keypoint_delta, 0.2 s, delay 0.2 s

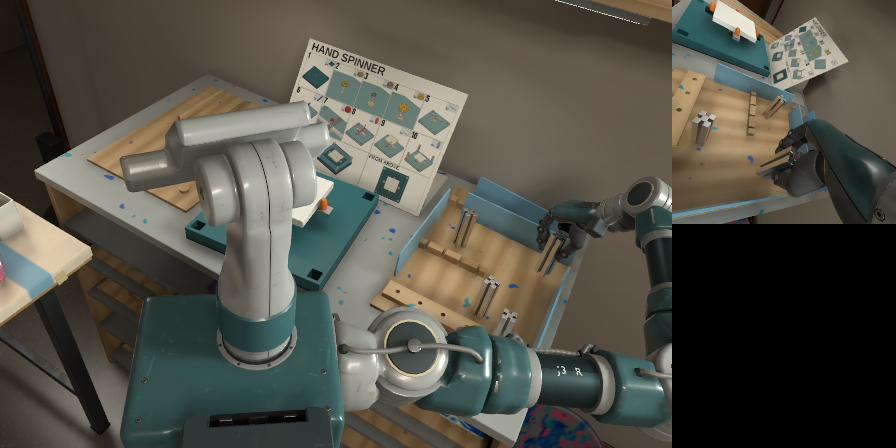R 486 714 728, -1 100 1, -51 -1 86, 19, tips 15 30 124, 24 63 125, 7 64 125, -9 41 58, -21 40 53. Base. Camera 1708, 6 68 73, 100 -9 0

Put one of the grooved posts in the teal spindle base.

R454459534496499512507500485t502516495i499491497m499492497r499501498l500501498 B500500500
